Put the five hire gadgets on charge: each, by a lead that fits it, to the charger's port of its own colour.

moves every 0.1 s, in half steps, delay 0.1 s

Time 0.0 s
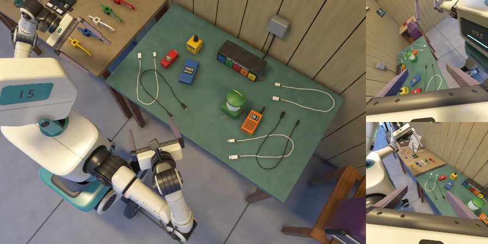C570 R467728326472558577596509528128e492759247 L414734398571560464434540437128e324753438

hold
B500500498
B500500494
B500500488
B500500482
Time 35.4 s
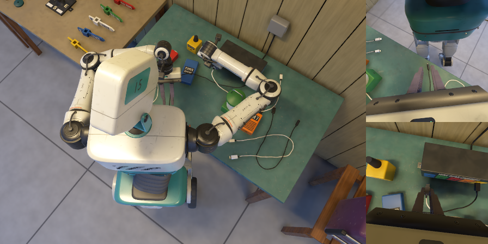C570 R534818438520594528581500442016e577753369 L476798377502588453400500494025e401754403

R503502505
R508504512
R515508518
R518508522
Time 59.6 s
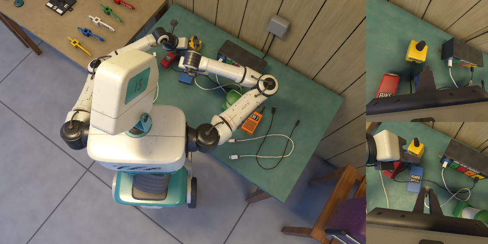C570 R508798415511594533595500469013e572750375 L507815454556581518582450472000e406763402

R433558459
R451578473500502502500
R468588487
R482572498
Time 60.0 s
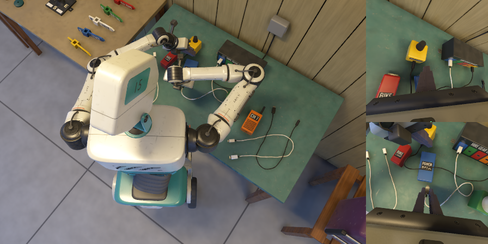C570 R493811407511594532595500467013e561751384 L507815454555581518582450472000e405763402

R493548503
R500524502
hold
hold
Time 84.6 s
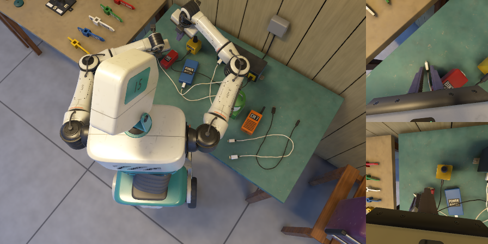C570 R488796464479596520573529438000e547747392 L456827459489594532595500533022e397759403

hold
L500500500500500500478
hold
hold
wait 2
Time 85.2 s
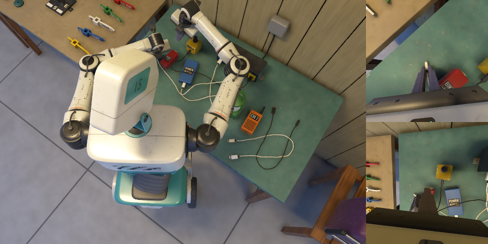C570 R488796464479596520573529438000e547747392 L456828459489594532595500533008e398759403

hold
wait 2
R508494493501496506527 L500486498
R518488483499492512500 L501472496
R528482467496486520500 L501458488501504496500
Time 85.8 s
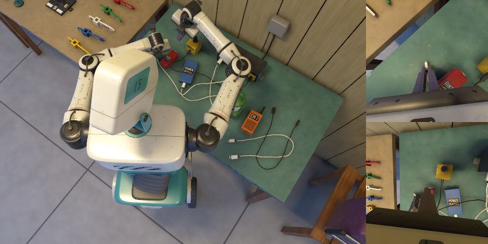C570 R489795463476595520573531440000e549748391 L456825459489594532595500533008e397758403

R527478453494482525500 L503450476502508490500
R519478441496478528500 L506452464505514485500
R507482432494476529500 L508464455505520479500
R493488427492476529500 L509470451504524474500
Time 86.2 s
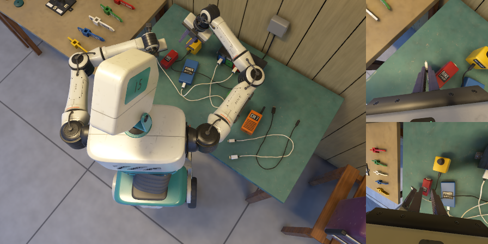C570 R494790451456589513574544449027e561751384 L458815453500593536597491524008e389755403

R481492426492476529500 L509474451504526474500e420506482
R473494427492474527500 L509476449502526474500e429504480
R466498429492474527500 L512476447500526473500
R457500435492474527500 L510478445500524473500
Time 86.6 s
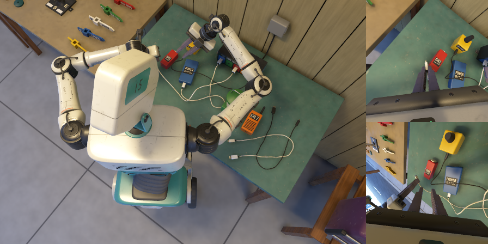C570 R489789435437578498572557461027e569758376 L459809441526590536595471505008e371756400

R452502440492474525500 L510478443500524473500
R446506447493474523500 L508480442498526473500
R444508457493476521500 L508478442496526472500
R451508471495482515500 L508476442493526474500
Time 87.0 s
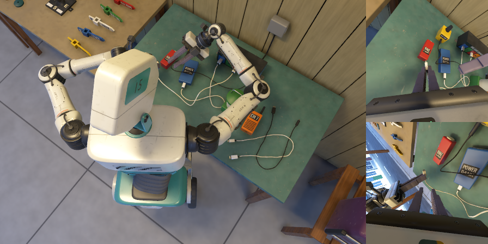C570 R478789423426564481567569471027e569765375 L461804429550582528587451487008e357760393

R467506483496490509500 L508476442493526474500
R483504492 L507474442493524476500
R494502499 L506474444493520478500
L506476454493516484500
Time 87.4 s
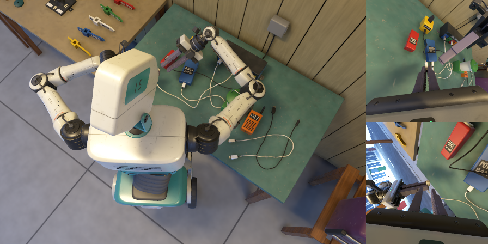C570 R472790419423559474564572474027e565769377 L463798416569571514572435475008e347764385

L503482468496510491500
L500492484
hold
L500500500
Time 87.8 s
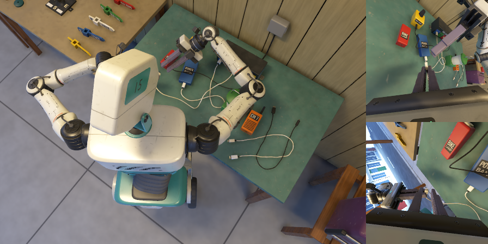C570 R472791419423559474564572474027e565769377 L463795410573567508567431473008e344765382

hold
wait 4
R495504497
R487510495
R477516493
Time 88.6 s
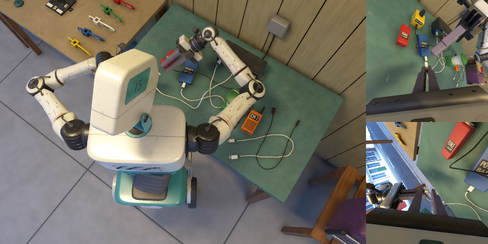C570 R471791419423559474564572474027e565769377 L463795410573568508567431473008e344765382

R473520490498498500500
R473520490
R475518491
R483514494
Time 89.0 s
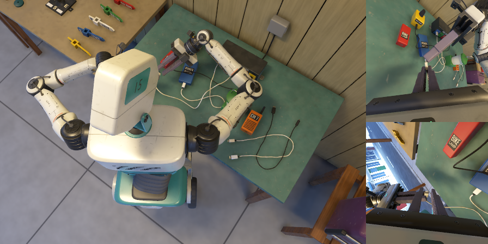C570 R465795417424559473565572474027e563771378 L463795410573568508567431473008e344765382

R490508498
hold
R498502498
R500502498500500500473
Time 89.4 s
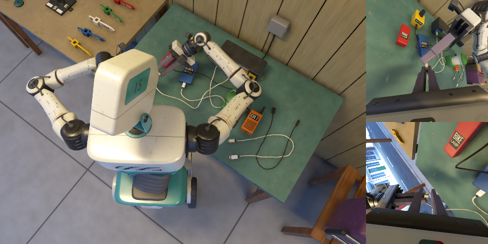C570 R463797417424559474564572474027e562772379 L463795410573568508567431473008e344765382

hold
hold
hold
hold
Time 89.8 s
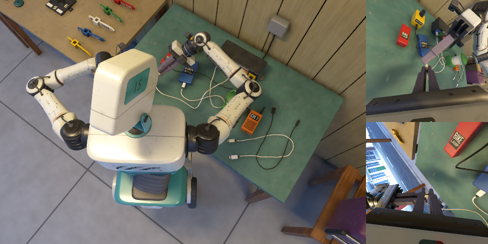C570 R463797417424559474565572474013e563772378 L463795410573568508567431473008e344765382

hold
hold
hold
L502500500500500500519
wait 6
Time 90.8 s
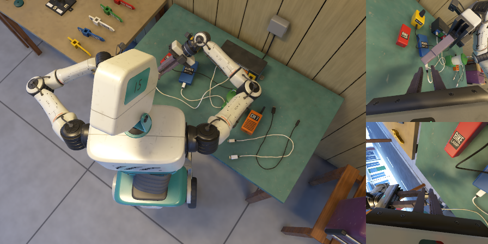C570 R463797417424559474565572474013e563772378 L463795410573567508567431473027e344765382

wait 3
L502500500
hold
hold
L497494497
L489488495
R500502500497500497500 L481484494501502504500
R502504500496500491500 L481482492504502511500
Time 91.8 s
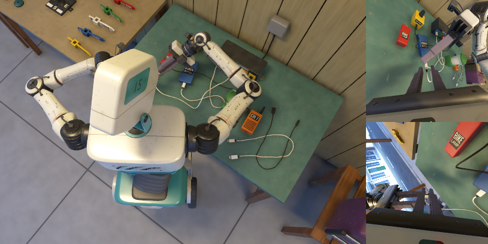C570 R463797417424559474565572474013e563772378 L462794409573567508567430473027e343765382

R502502498494500482500 L490488492506500520500
R502500500489500473500 L497492495511500527500
R504502499487500466500 L503496497512500531500
R504504499485500464500 L504498499513500534500e555450547
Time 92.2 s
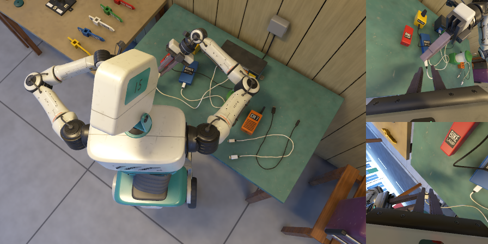C570 R463797416432567470573562470013e559768383 L459791408563576511575442469027e346759385

R504504499485500464500 L504498499513500534500
R502502498487500464500 L504498499513500534500
R502500498487500464500 L504498499513500534500
R504500499487500464500 L504498499513500534500
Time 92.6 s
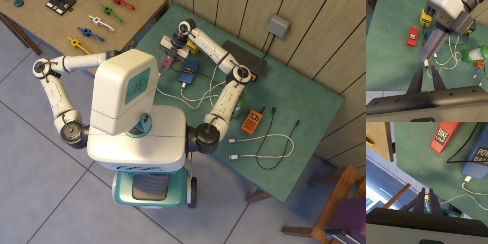C570 R464798416452579462586536465013e549760390 L460791408542589519587466465027e359748395

R504502499487500466500 L504500499514500532500
R502502498488500469500 L504502499514500530500
R500500500491500476500e454470514 L505508503509500523500
R502498500494500482500 L507514508505500515500
